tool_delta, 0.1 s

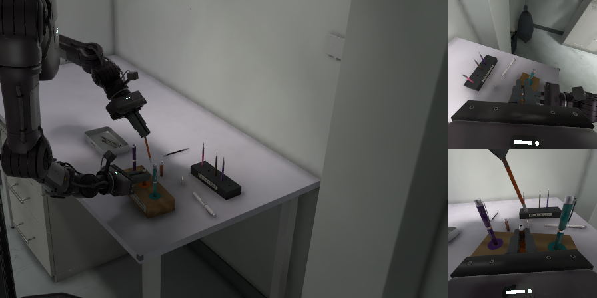R -185 923 1478, 71 21 67, 69 0 -72, 10. L -187 787 1500, 60 64 -48, -60 -3 -80, 5. Base. Camera 998, 3 48 87, 100 -6 0

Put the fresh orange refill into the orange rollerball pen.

R500499500500500500491 L482510493492506510495 B500500500
